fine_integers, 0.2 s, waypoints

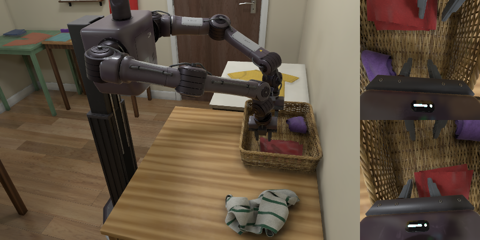R 604 61 42, 6 32 -95, 100 1 7, 40. L 623 176 51, 4 -12 -99, -100 -1 -4, 40. Base. Camera 620 -1000 820, -29 79 -54, 95 30 -8
60400,6051,4168,-20583,-20924,-4086,3996,62255,17560,5093,21804,-21727,1767,4039,0,0,0

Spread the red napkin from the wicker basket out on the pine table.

60354,6451,3438,-20206,-20404,-4276,3696,62229,17537,5117,21805,-21729,1770,4038,-6,7,4
